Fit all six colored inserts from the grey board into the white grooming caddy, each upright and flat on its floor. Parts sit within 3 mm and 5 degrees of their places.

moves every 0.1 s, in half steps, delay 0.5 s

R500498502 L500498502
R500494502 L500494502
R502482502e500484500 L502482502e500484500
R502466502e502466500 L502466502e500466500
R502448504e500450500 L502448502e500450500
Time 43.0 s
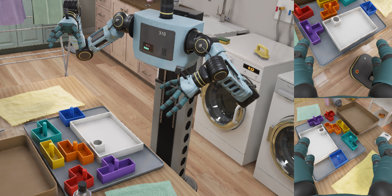C527 R420634625502552415400501498111t519434631i519566631m481566631r481434631e427670710 L528654545426567512502484599112t519566631i519434631m481434631r481566631e612661583

R500438504e494442498 L500438504e500442496
R500438504e494442497 L500438504e500444494
R500446502e498448498 L500446502e500448498
R500450502e500450500 L500450502e500450500
R502450502e500450500 L502450502e500450500
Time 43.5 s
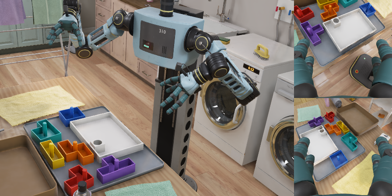C527 R420629625502552415400502498111t519434631i519566631m481566631r481434631e426667710 L528650545426567512502484599112t519566631i519434631m481434631r481566631e612659583

R502450502e500452500 L502450502e500452500
R502458502e504458502 L502458502e500456502
R500470502e508470503 L500470502e500466504
hold
hold
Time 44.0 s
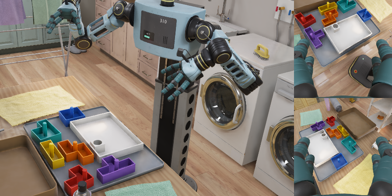C527 R420617625502552415400502498111t519434631i519566631m481566631r481434631e425655710 L527637545426567512502484599112t519566631i519434631m481434631r481566631e612646583

hold
hold
hold
L502498504
B501504500
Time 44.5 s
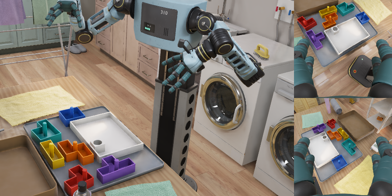C527 R420610625502552415400502498111t519434631i519566631m481566631r481434631e426646710 L528630545426567512501484599112t519566631i519434631m481434631r481566631e612637583

B504512500
B508521500
B511529500
R509498491 B514537500
B516545499
B518551499
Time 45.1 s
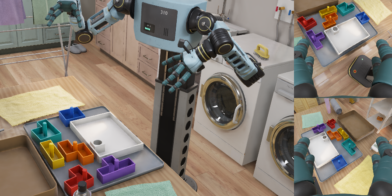C527 R420609625502552415400502498111t519434631i519566631m481566631r481434631e427646710 L528630545426567512501484599112t519566631i519434631m481434631r481566631e612638583

B520555499
B522558500
L502500500 B523561500
B523562500
B522562499
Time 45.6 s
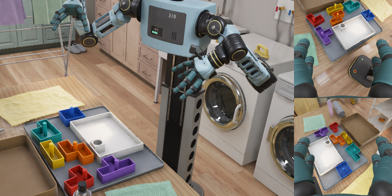C527 R428610611502552415400502498111t519434631i519566631m481566631r481434631e437646694 L536630532426567512501484599112t519566631i519434631m481434631r481566631e622638567

B522561499
B521558499
B520553500
B517548500
B515542500
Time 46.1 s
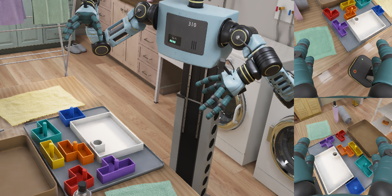C527 R448610580502552415400502499111t519434631i519566631m481566631r481434631e456646666 L556630500426567512502484599112t519566631i519434631m481434631r481566631e641637539

B513535499
B510526499
B507518500
B503509500
hold
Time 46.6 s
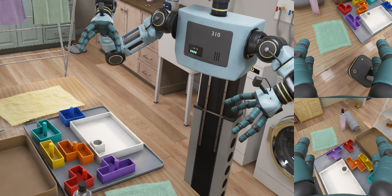C527 R467609553502552415400501499111t519434631i519566631m481566631r481434631e473646639 L574631473426566512502484599112t519566631i519434631m481434631r481566631e658638511

hold
hold
hold
hold
R504504496t500507500i500493500m500493500r500507500
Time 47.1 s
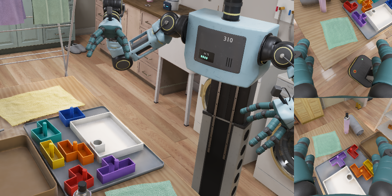C527 R474609541502552415400501499111t519434631i519566631m481566631r481434631e481647627 L582631461426566513502484599112t519566631i519434631m481434631r481566631e666637499

R504506498t500512500i500488500m500488500r500512500
R502506502t500511500i500489500m500489500r500511500
Rt500511499i500489499m500489499r500511499
Rt500511500i500489500m500489500r500511500
Rt500511500i500489500m500489500r500511500
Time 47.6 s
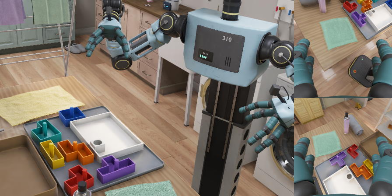C527 R474610542502552415400502499111t519434631i519566631m481566631r481434631e481646628 L581630462426567512502484599112t519566631i519434631m481434631r481566631e665638500

Rt500512500i500488500m500488500r500512500
Rt500512500i500489500m500489500r500511500
Rt500512500i500489500m500489500r500511500
Rt500512500i500488500m500488500r500512500
R502498506t500507500i500488500m500488500r500512500
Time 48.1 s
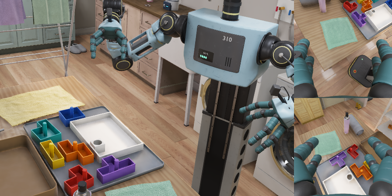C527 R474611542502552415400501499081t519452631i519550631m481550631r481450631e482647628 L581630462426567512502484599112t519566631i519434631m481434631r481566631e666638500

Rt500505500i500495500m500495500r500505500
Rt500504500i500494500m500494500r500506500
Rt500504499i500495499m500495499r500505499
Rt500507498i500490497m500490497r500511497
Rt500501500i500498500m500498500r500502500
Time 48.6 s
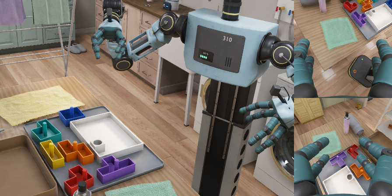C527 R474611542502552415400501499046t519470631i519533631m481533631r481467631e482647628 L581630462426567512502484599112t519566631i519434631m481434631r481566631e666638500

Rt500498501
R506496498496500494500i500503501m500503501
R515490487491500485500e502502498
R528482476484500471500r500499500e502502500
R542474469478498458500e504504500
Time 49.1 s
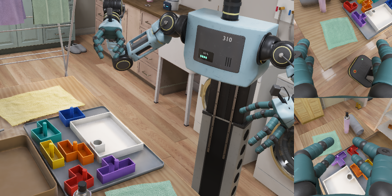C527 R474610542502552415400501499028t519478630i519523631m481523631r481478631e482647628 L581630462426567512502484599112t519566631i519434631m481434631r481566631e666638500

R555464461473498442500e508510499
R565452459470496426500e510512497
R571438458466492408500e512514497
R571426464465488388500e516518499
R568414472467482370500e518520499
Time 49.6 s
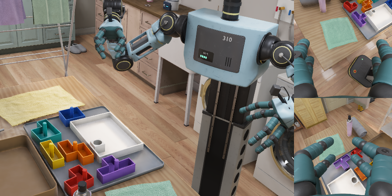C527 R476609539506547412400510499030t519477631i519523631m481523631r481477631e482647628 L581630462426567512502484599112t519566631i519434631m481434631r481566631e666637500

R555406481470476352500e520522498
R533400491475468338500e522524498
R504404502478460323500e526524498
R471416508479450313500e528526498
R437438511478442303500
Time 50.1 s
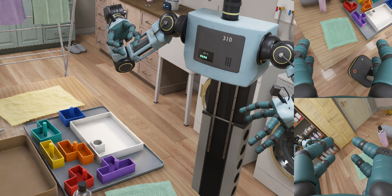C527 R491597529529515405424564487031t519476631i519524631m481524631r481477631e483649627 L581630462426567512502484599112t519566631i519434631m481434631r481566631e666637500

R404472510475438297500
R380516506471436294500e532528495
R365568499465440292500e534528495
R367620497457448291500e532524497
R383668497451462295500e530520500
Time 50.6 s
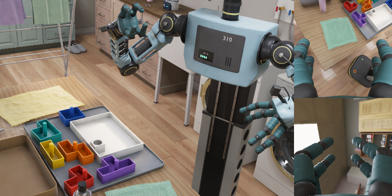C527 R497574527529453417542584467031t519476631i519524631m481524631r481477631e488653627 L581630462426567512502484599112t519566631i519434631m481434631r481566631e666637500

R412708501450480301500e528518502
R447736510452498309500e528518498
R477746518451518321500e533522485
R498732506447536338500e544530448
R514698479442552360500e556534405
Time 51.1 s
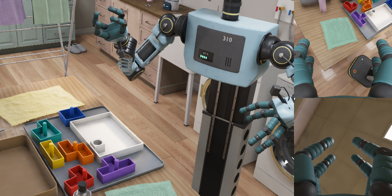C527 R469580528462437432584446504031t519476631i519524631m481524631r481477631e494659627 L581630462426567512502484599112t519566631i519434631m481434631r481566631e666638500

R536660451444558382500e564530376
R561624437452558402500e566518372
R579594437459554417500e563506383
R590568443466548433500e556494397
R588546451474542446500e549488412
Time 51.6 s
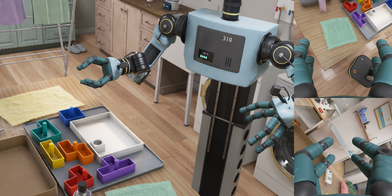C527 R456632530416509447464418544031t519476631i519524631m481524631r481477631e502664626 L581630462426567512502484599112t519566631i519434631m481434631r481566631e666638500

R581530459480534457500e542486428
R568518468487526467500e534486445
R549510480492518477500e525488460
R529504490495512486500e514492477
R514502497
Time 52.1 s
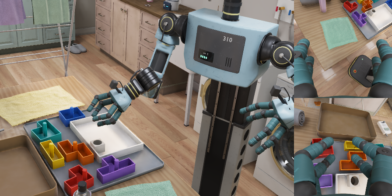C527 R469662517423557471453480586031t519476631i519524631m481524631r481477631e516668600 L581630461426567512502484599112t519566631i519434631m481434631r481566631e666637500

hold
hold
hold
hold
hold
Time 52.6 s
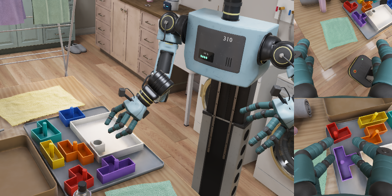C527 R483667510433572479469499595031t519476631i519524631m481524631r481477631e523665588 L581630461426567512502484599112t519566631i519434631m481434631r481566631e666637500

hold
hold
R498500504
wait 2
R498498502
hold
R500508502
R500524504
R500546504
R500568506
R500580506
R500584506
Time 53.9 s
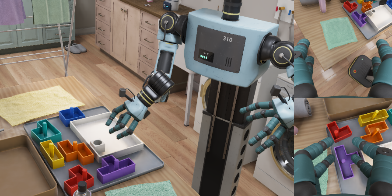C527 R484667510434572479469500595031t519476631i519524631m481524631r481477631e523665588 L581630462426567513502484599112t519566631i519434631m481434631r481566631e666637500

R500576504e500510524
R500560504
R498540504
R500520504
R500506502
